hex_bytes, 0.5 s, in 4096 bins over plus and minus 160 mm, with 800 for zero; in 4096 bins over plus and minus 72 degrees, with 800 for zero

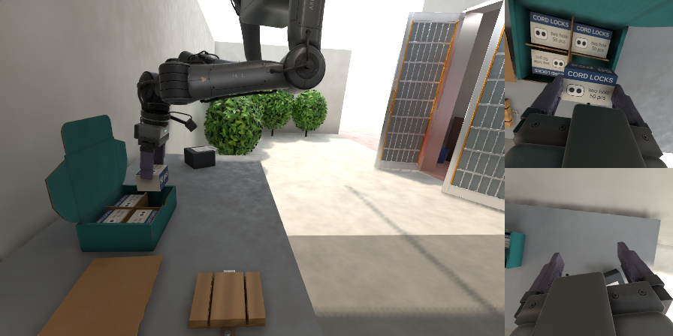R -361 87 999, -49 85 -20, -37 0 93, 94. L -259 216 601, -14 99 0, -7 -1 100, 83. Base. Camera 362, 1 32 95, 100 -5 0

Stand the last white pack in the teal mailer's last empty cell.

8008008008008008000008027ED82C8087F380523A800800800
